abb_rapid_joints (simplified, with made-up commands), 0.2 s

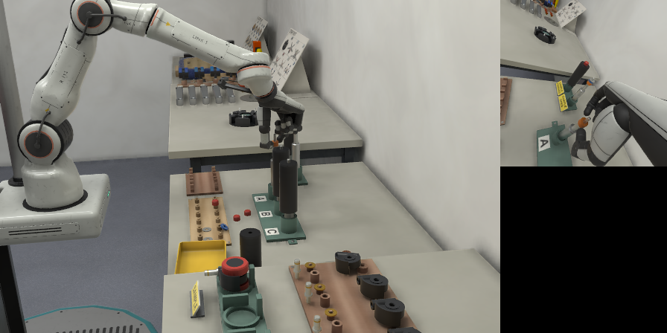R joints 6 22 95 -121 -55 114, 686 68 174, 2 3 -100, 66 75 3, 20, tips 24 38 154, 24 95 156, 9 63 96, -14 57 85, -31 56 77. Torso joints 397. Base. Camera 425 -1483 701, 11 93 -35, 99 -13 -3
MoveAbsJ [5.6,21.6,95.3,-121.1,-55.3,113.8], v10, fine, tool0;
g_MoveTo 19.7;
Set_thumb [24.3,37.6,154.3];
Set_index [24.2,94.7,155.7];
Set_middle [9.0,62.7,96.4];
Set_ring [-13.9,57.4,85.4];
Set_little [-30.6,55.6,77.4];
Set_torso [397.1];
Set_base [0.0,0.0,0.0];

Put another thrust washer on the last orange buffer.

MoveAbsJ [5.6,21.5,95.2,-121.1,-55.4,113.9], v10, fine, tool0;
g_MoveTo 19.8;
Set_thumb [24.4,37.8,154.9];
Set_index [24.2,94.9,155.8];
Set_middle [9.0,61.7,104.4];
Set_ring [-13.9,57.1,89.0];
Set_little [-29.6,54.6,81.4];
